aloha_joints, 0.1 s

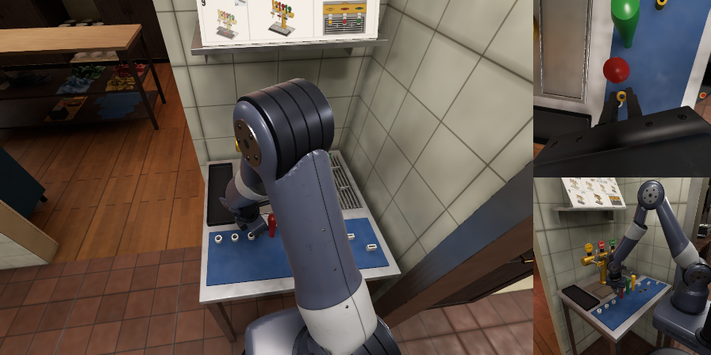R joints -26 40 106 -26 37 114, 422 112 73, 11 -25 -96, -91 -41 0, 17. Torso joints 511. Base. Head -8 47. Camera 20 144 756, 67 -9 -74, -13 -99 0
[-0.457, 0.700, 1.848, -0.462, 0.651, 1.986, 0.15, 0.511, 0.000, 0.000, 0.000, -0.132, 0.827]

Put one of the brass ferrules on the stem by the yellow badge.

[-0.459, 0.553, 1.855, -0.403, 0.760, 1.829, 0.09, 0.511, 0.000, 0.000, 0.000, -0.132, 0.827]
